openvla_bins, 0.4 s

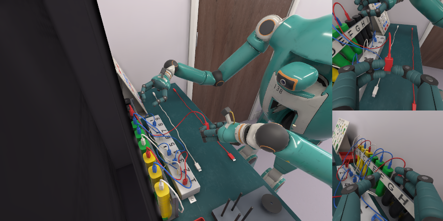R -68 -41 695, -39 73 -56, -90 -44 5, 31, tips 0 -25 146, 12 24 146, -12 23 147. L 149 68 627, -49 0 87, 81 -35 46, 10, tips 0 15 129, 12 -12 130, -12 -11 130. Base. Camera 633, -4 -76 -65

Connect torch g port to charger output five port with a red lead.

161 115 117 195 48 132 64 128 128 128 128 128 128 128 128 128 110 118 142 152 114 135 0 128 128 128 128 128 128 128 128 128 128 128 128
